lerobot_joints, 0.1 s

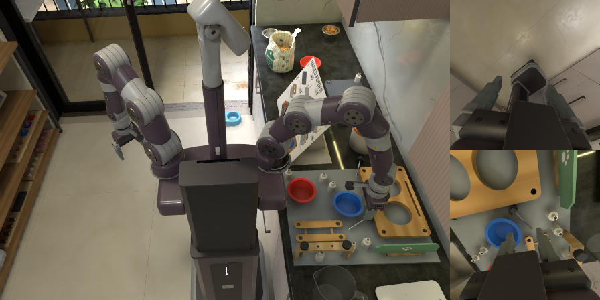R joints 115 27 21 108 2 23 -23, -90 -515 129, 0 -2 -100, -100 6 -1, 46. L joints 45 15 21 132 0 12 -6, 238 369 144, 0 0 -100, 64 -77 0, 94. Torso joints 790. Base. Camera -723 -26 1260, 64 1 -77, -4 -100 -4
{"right_j1.pos": 115.2, "right_j2.pos": 27.1, "right_j3.pos": 20.8, "right_j4.pos": 108.1, "right_j5.pos": 1.7, "right_j6.pos": 23.2, "right_j7.pos": -23.1, "right_grip.pos": 49, "left_j1.pos": 45.2, "left_j2.pos": 15.0, "left_j3.pos": 21.2, "left_j4.pos": 131.8, "left_j5.pos": 0.0, "left_j6.pos": 11.8, "left_j7.pos": -5.6, "left_grip.pos": 100, "t1.pos": 790.2, "forward.pos": 0.0, "left.pos": 0.0, "turn_left.pos": 0.0}

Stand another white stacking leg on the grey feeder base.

{"right_j1.pos": 121.4, "right_j2.pos": 32.9, "right_j3.pos": 20.3, "right_j4.pos": 102.1, "right_j5.pos": 0.1, "right_j6.pos": 23.8, "right_j7.pos": -23.8, "right_grip.pos": 49, "left_j1.pos": 45.2, "left_j2.pos": 15.0, "left_j3.pos": 21.2, "left_j4.pos": 131.8, "left_j5.pos": -0.2, "left_j6.pos": 11.7, "left_j7.pos": -5.4, "left_grip.pos": 100, "t1.pos": 790.2, "forward.pos": -0.2, "left.pos": 0.0, "turn_left.pos": 0.0}
